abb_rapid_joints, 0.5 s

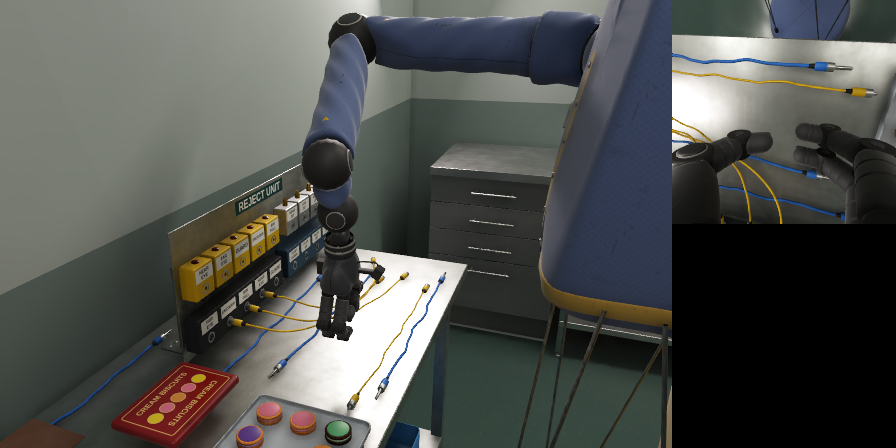R joints 94 11 -118 119 -73 -8 105, 538 3 94, 2 -15 -99, -2 99 -15, 25, tips 0 -25 159, 15 22 161, -15 22 160. Torso joints 860. Base. Camera 150 938 689, 37 -86 -35, -92 -39 -2
MoveAbsJ [94.4,10.9,-118.1,119.0,-72.7,-8.0,104.9], vmax, fine, tool0;
g_MoveTo 24.6;
Set_thumb [0.0,-24.7,159.1];
Set_index [15.2,22.4,160.5];
Set_middle [-15.2,22.3,160.3];
Set_torso [860.3];
Set_base [0.0,0.0,0.0];

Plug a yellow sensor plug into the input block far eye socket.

MoveAbsJ [92.4,0.6,-121.6,117.4,-71.6,-7.0,114.8], vmax, fine, tool0;
g_MoveTo 24.7;
Set_thumb [0.0,-24.6,159.1];
Set_index [15.2,22.7,160.6];
Set_middle [-15.2,22.6,160.4];
Set_torso [857.7];
